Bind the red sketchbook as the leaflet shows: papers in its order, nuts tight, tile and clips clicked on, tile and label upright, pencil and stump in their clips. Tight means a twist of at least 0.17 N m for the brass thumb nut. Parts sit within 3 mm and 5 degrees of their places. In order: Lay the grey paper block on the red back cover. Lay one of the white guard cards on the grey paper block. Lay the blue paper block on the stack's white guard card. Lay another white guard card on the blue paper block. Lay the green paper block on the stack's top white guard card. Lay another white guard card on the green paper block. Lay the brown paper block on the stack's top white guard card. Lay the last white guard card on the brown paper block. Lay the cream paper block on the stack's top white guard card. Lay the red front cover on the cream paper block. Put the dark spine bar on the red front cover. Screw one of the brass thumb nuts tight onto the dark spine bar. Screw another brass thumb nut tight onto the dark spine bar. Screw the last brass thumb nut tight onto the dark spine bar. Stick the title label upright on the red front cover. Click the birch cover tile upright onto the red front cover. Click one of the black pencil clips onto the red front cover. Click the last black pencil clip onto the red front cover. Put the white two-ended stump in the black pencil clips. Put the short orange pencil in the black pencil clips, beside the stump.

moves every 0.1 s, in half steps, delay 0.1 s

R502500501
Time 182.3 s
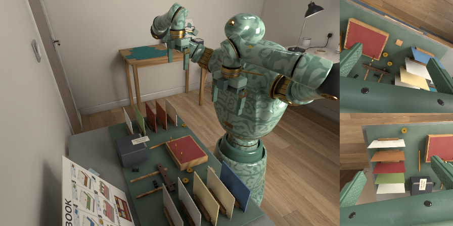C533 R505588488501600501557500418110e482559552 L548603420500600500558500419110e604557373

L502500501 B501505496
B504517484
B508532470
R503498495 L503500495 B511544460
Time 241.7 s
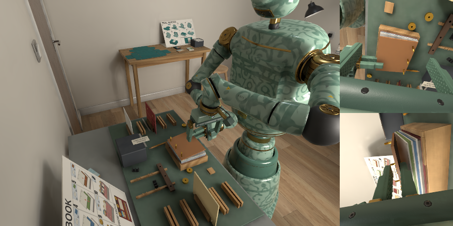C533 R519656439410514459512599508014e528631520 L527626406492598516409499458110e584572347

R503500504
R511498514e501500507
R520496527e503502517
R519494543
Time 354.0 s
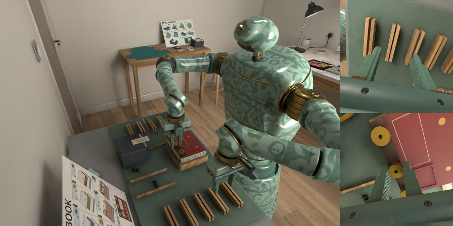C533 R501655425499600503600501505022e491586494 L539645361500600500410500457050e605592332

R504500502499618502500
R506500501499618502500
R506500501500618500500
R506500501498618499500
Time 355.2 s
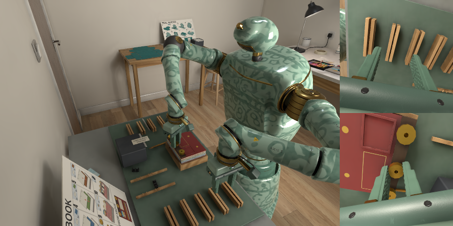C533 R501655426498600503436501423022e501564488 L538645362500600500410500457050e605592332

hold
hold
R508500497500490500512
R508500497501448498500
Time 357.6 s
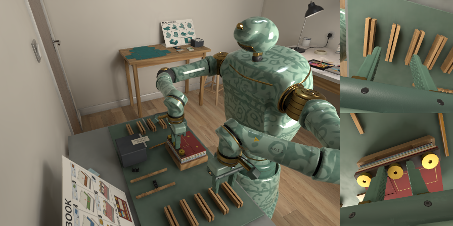C533 R502655425499600502457497590034e491604496 L539645361500600500410500457050e605592332

R501500503502382501500
R501500503502382501500
R500500500500398500466
R500500500500480500500
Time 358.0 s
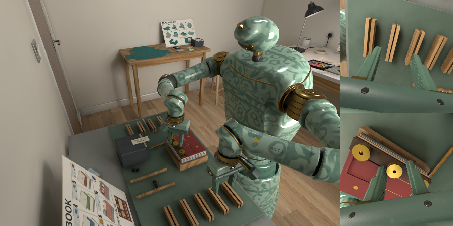C533 R502655425499600502403498524029e492612495 L539645361500600500410500457050e605592332

R500500500500570500500e495482502
R500500500500614500500
R500500500499622502500
R498500499499622502500
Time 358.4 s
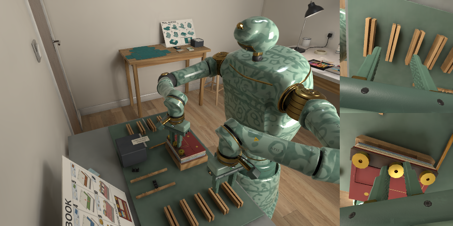C533 R502655425499600502433498574024e491608495 L539645362500600500410500457050e605592332

R497500501499622502500
R497500501499620502500
R497500501499622502500
R499500502499622502500e497466501
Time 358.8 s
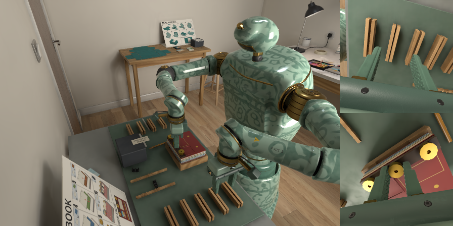C533 R502655425499600503515498599024e490599496 L539645361500600500410500457050e605592332

R499500502500622500500
R499500502498622499500
R501500503499622502500
R501500503500620500500
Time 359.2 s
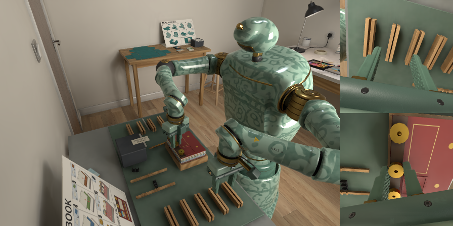C533 R502655425499600502581500558024e490594495 L539645361500600500410500457050e605592332

R503500504500620500500
R503500504500620500500
R503500504500620500500
R504500502500622500500
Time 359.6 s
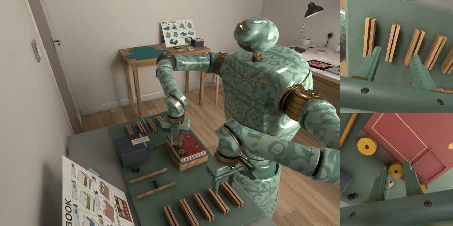C533 R501655425499600502593502463024e492583494 L539645361500600500410500457050e605592332

R505500503500622500500
R505500503500620500500
R506500501498622499500
R506500501498622499500
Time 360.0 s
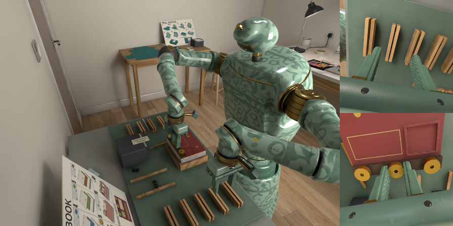C533 R501655425498600502529503404024e495574492 L538645362500600500410500457050e605592332

R507500499498620499500
R509500500498620499500
R507502499498612499500
R507502499498572499500
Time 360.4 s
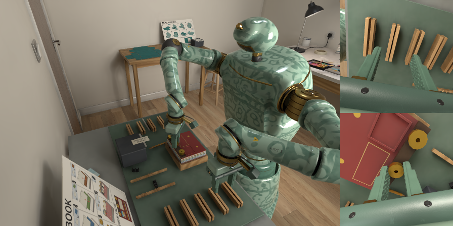C533 R501655426498600503454501411024e499567489 L538645362500600500410500457050e605592332

R508500497498528499500
hold
hold
R507500499498492499510
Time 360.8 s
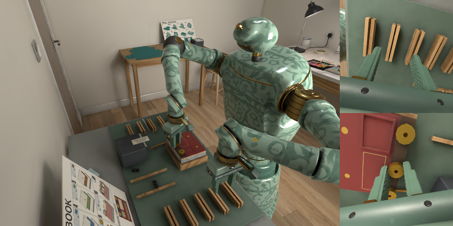C533 R501655425498600503436501423024e501564488 L538645362500600500410500457050e605592332

R507500499501450498500
R502498501500406500500
R497498501500386500500
R497498501500382500500e478538518
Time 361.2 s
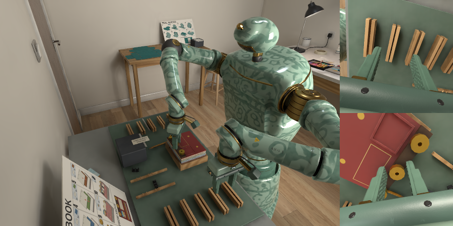C533 R502655425498600503489502401034e497570491 L539645361500600500410500457050e605592332

R500500500500382500500
R500500500501382498500
R499500502503382499500
R499500502502380501500
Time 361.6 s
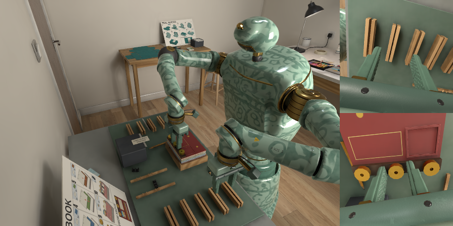C533 R501655425499600502562502422034e494577493 L539645361500600500410500457050e605592332

R502500501500382500500
R499498502500382500500
R499500502500382500500
R500500500500382500500
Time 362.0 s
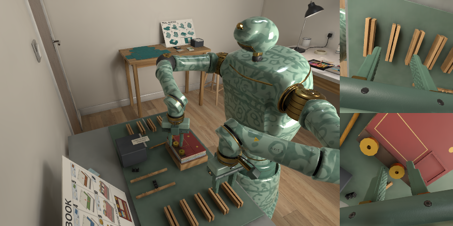C533 R501655425499600502600501500034e491586495 L539645362500600500410500457050e605592332

R502500501502382501500
R499498502502382501500
R499500502500382500500
R500500500500380500500
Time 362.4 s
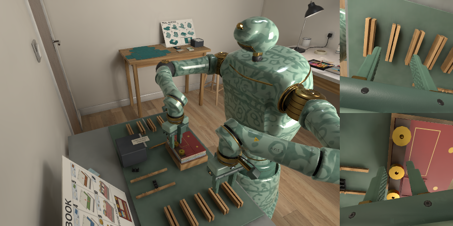C533 R501655425499600503563499578034e490595496 L539645361500600500410500457050e605592332

R502500501502382501500
R502500501502382501500
R500500500500382500500
R499500502500382500500
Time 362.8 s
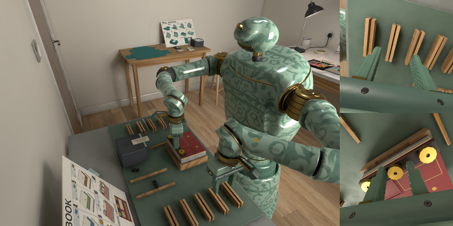C533 R501655425499600503478497598034e491603496 L539645361500600500410500457050e605592332

R499500502500382500500
R502500501500380500500
R502500501502382501500e510542494
R499500502502398501466
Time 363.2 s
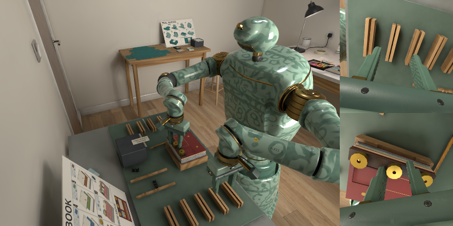C533 R501655425499600502410498544034e492611495 L539645362500600500410500457050e605592332

R500500500500482500500
R497498501499572502500
R497498501499614502500
R497498501499622502500
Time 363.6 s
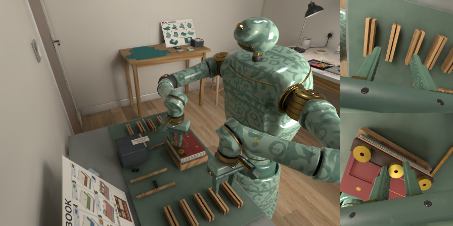C533 R502655425499600503418498557022e492610495 L539645362500600500410500457050e605592332

R497498501499622502500e493464505
R497498501499622502500
R497498501499622502500
R496498503499622502500
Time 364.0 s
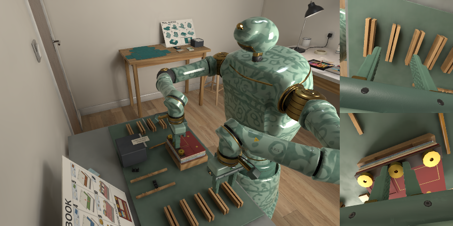C533 R502655425499600502482498598022e491605496 L539645361500600500410500457050e605592332

R496498503499622502500
R496498503499622502500
R498498504500624500500
R498498504500622500500
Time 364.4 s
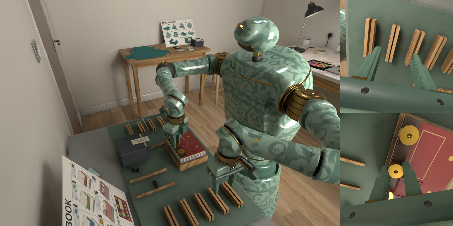C533 R502655425499600502574499568022e490594496 L539645361500600500410500457050e605592332

R500498504500622500500
R500498504500622500500
R502498505500622500500
R502498505500624500500
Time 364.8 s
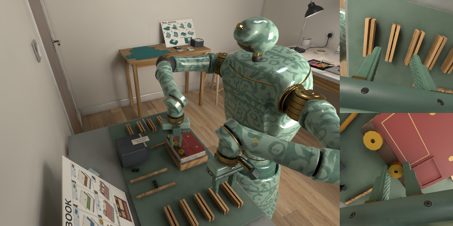C533 R501655425499600502600501496022e491587495 L539645361500600500410500457050e605592332

R503498504500622500500
R503498504500622500500
R503498504500622500500
R505498503500622500500
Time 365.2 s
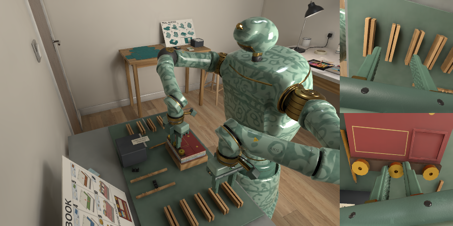C533 R501655425498600502559502419022e493578493 L538645362500600500410500457050e605592332

R505500503500620500500
R506500501500622500500
R506500501500622500500
R507500499498616499500
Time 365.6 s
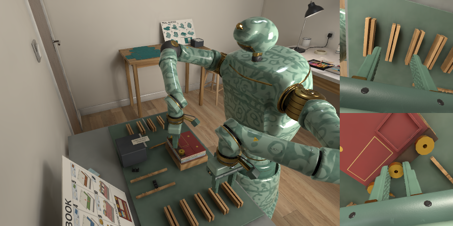C533 R501655426498600503464502407022e499567489 L538645362500600500410500457050e605592332

R507500499498574499500
R505500498498528499500
hold
hold
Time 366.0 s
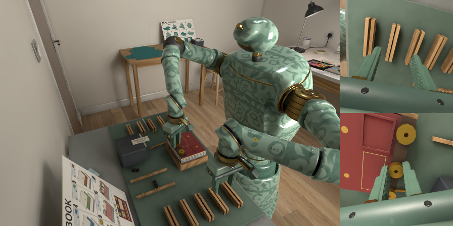C533 R501655426498600503436501423022e501564488 L538645362500600500410500457050e605592332

R505500498498476499512
R505498498499428497500
R503498499500394500500
R497498501500384500500
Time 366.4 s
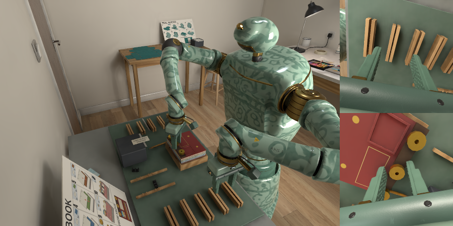C533 R501655425499600503478502402034e498569490 L539645361500600500410500457050e605592332

R499498502500382500500
R499498502500382500500
R499500502500382500500
R500500500500382500500
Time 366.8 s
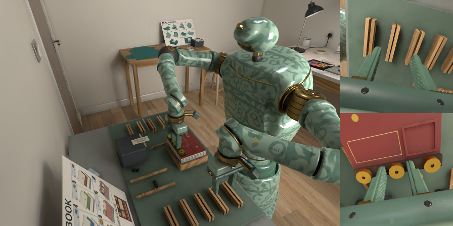C533 R501655425499600502562502422034e493579494 L539645361500600500410500457050e605592332

R499500502502382501500
R499500502502382501500
R500500500502382501500
R500500500500382500500
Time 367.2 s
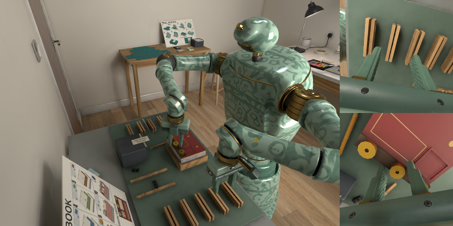C533 R501655425499600502599502489034e491586495 L539645361500600500410500457050e605592332

R499500502500382500500
R501500503502382501500
R502498501502382501500
R502498501500382500500
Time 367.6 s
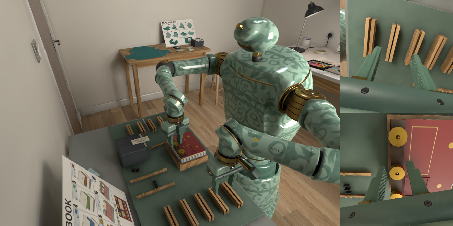C533 R501655426499600502571499571034e490594496 L539645362500600500410500457050e605592332

R499500502500382500500
R499500502502382501500
R500500500502384501500
R502500501500382500500
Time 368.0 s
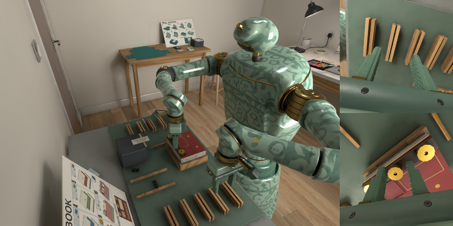C533 R501655425499600503490497599034e490602496 L539645362500600500410500457050e605592332

R502500501500380500500
R500500500502382501500
R500500500502382501500
R499500502500382500500e511542496
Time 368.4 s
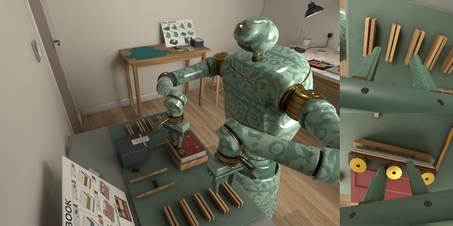C533 R501655425499600503416497554034e491610495 L539645362500600500410500457050e605592332

R499500502500434500466
R502500501500530500500
R497500501499596502500
R497498501499618502500
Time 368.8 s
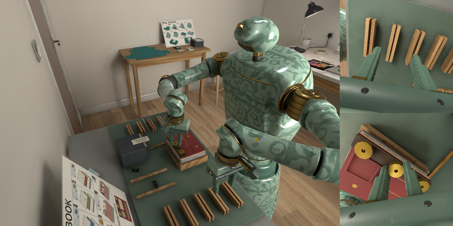C533 R502655425499600502407498537024e493614495 L539645362500600500410500457050e605592332

R496498500499624502500
R495498502499624502500e494464504
R495498502499622502500
R495498502499622502500
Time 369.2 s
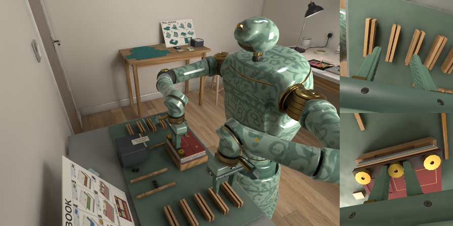C533 R502655425499600502481497598024e491604496 L539645361500600500410500457050e605592332

R495498502499624502500
R494498504499624502500
R496498505499622502500
R496498505500622500500
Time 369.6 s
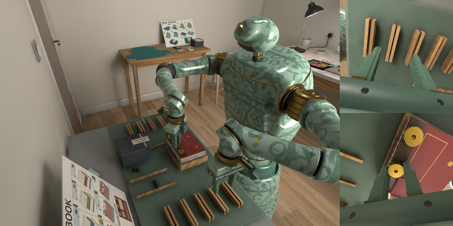C533 R502655425499600502565499576024e490595496 L539645361500600500410500457050e605592332

R497498505500624500500
R497498505502624501500
R499498506502622501500
R499498506502622501500
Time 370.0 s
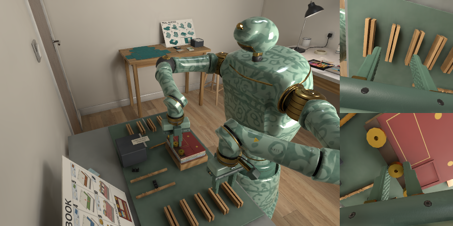C533 R501655425499600502600501507024e491589495 L539645361500600500410500457050e605592332

R501498507500622500500
R504498506500622500500
R504498506500622500500
R503500504501622498500
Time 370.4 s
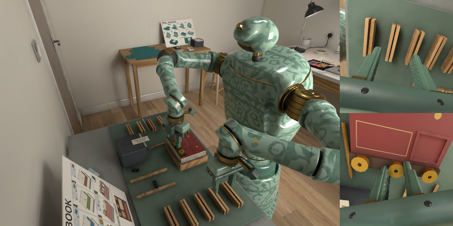C533 R501655425498600502559502419024e494578493 L538645361500600500410500457050e605592332

R505500504501622498500
R505500503500622500500
R505500503500622500500
R506500501500622500500
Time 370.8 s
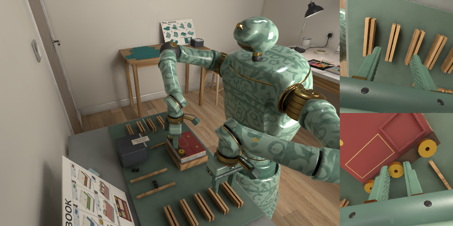C533 R501655426498600502474502403024e498569490 L538645362500600500410500457050e605592332

R506500501500596500500
R502500501500550500500
hold
hold
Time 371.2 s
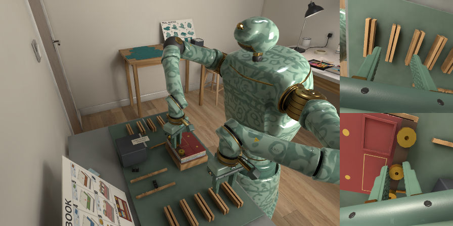C533 R501655425499600503436501423022e501565488 L539645361500600500410500457050e605592332

hold
R502498501500500500500
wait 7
R502498501500490500512
R499498502500448500500
R499498502500406500500
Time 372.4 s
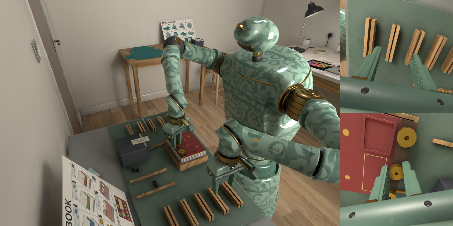C533 R501655425499600503442501418034e500566489 L539645361500600500410500457050e605592332

R499500502500386500500
R499500502500384500500
R499500502500384500500
R499498502502384501500
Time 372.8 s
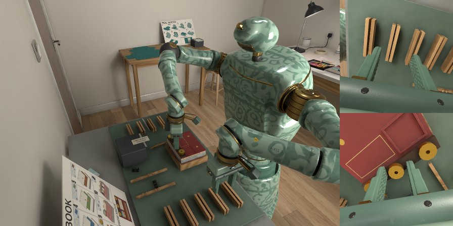C533 R501655425499600502511502401034e495573492 L539645362500600500410500457050e605592332

R499498502502384501500
R500500500500386500500
R500500500500386500500
R500500500502406501466
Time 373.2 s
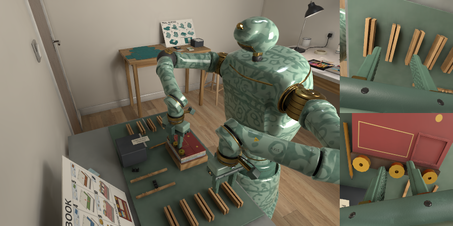C533 R501655425499600502589502454034e492585495 L539645361500600500410500457050e605592332

R500500500502490501500
R499500502500574500500
R502500501500612500500
R502500501500610500500
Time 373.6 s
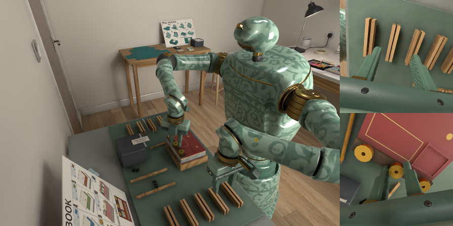C533 R501655425499600502590502456024e492584494 L539645361500600500410500457050e605592332

R500500500499582502500
R502498501499554502500
R502498501500542500500
R500500500500492500500
